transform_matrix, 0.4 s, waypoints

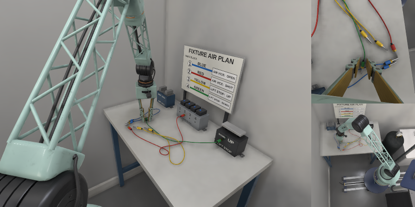R 597 -545 866, 4 -1 -100, 41 91 1, 27. Camera -235 -86 1485, 74 -47 -48, -54 -84 0
matrix: -0.910 0.412 0.040 0.597 0.412 0.911 -0.013 -0.545 -0.042 0.005 -0.999 0.866; gripper: 0.027

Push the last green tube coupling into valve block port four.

matrix: -0.910 0.412 0.042 0.597 0.412 0.911 -0.014 -0.545 -0.044 0.004 -0.999 0.865; gripper: 0.008
